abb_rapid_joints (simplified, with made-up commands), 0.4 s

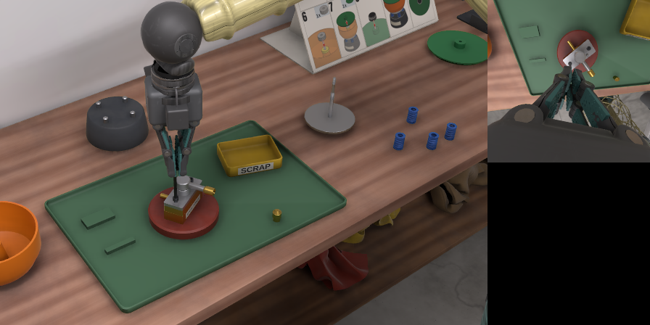R joints 114 15 75 94 -67 -81 -69, 705 131 164, 1 0 -100, -60 -80 0, 4. Torso joints 571. Camera -2 807 957, 50 -59 -63, -75 -66 3
MoveAbsJ [114.1,14.6,75.0,93.7,-67.4,-80.6,-68.8], v10, fine, tool0;
g_MoveTo 3.8;
Set_torso [571.5];

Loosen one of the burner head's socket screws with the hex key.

MoveAbsJ [110.3,16.4,79.7,94.7,-71.0,-84.2,-113.6], v50, fine, tool0;
g_MoveTo 0.1;
Set_torso [570.5];
